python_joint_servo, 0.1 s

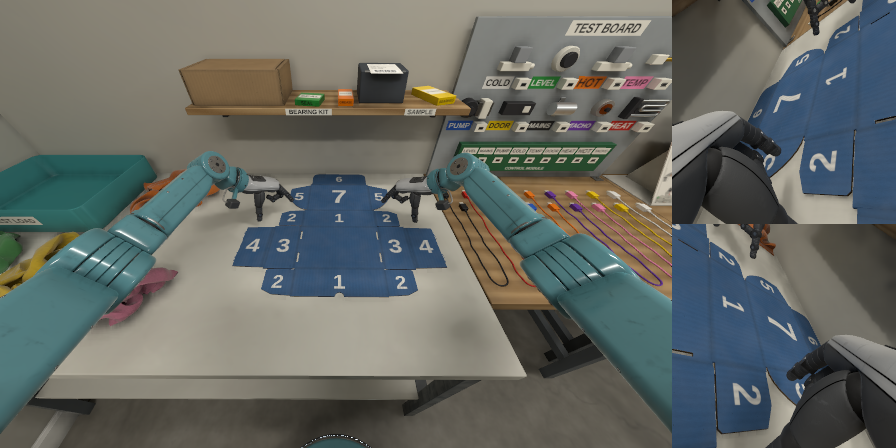R joints 75 21 -45 44 78 -59 -47, 714 -195 838, 11 9 -99, 64 75 14, 69, tips 15 -10 123, 15 104 124, 6 43 75. L joints 77 20 -47 42 80 -58 -48, 717 187 840, 11 -9 -99, -63 76 -14, 70, tips 15 11 124, 15 -104 124, 6 -44 75. Torso joints 229. Base. Head 0 44. Camera 183 0 1286, 72 0 -69, 0 -100 0
right.servo_j([1.311, 0.374, -0.779, 0.765, 1.359, -1.024, -0.812])
right.gripper.move(0.069)
right.move_thumb(0.015, -0.010, 0.123)
right.move_index(0.015, 0.104, 0.124)
right.move_middle(0.006, 0.043, 0.075)
left.servo_j([1.338, 0.356, -0.817, 0.729, 1.392, -1.013, -0.829])
left.gripper.move(0.070)
left.move_thumb(0.015, 0.011, 0.124)
left.move_index(0.015, -0.104, 0.124)
left.move_middle(0.006, -0.044, 0.075)
torso.move(0.229)
base.move(0.000, 0.000, 0.000)
head.move(0.001, 0.768)

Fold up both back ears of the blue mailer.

right.servo_j([1.309, 0.372, -0.778, 0.760, 1.360, -1.021, -0.817])
right.gripper.move(0.065)
right.move_thumb(0.015, -0.007, 0.124)
right.move_index(0.015, 0.101, 0.125)
left.servo_j([1.335, 0.354, -0.816, 0.724, 1.392, -1.010, -0.834])
left.gripper.move(0.065)
left.move_thumb(0.015, 0.008, 0.124)
left.move_index(0.015, -0.101, 0.125)
head.move(0.002, 0.768)
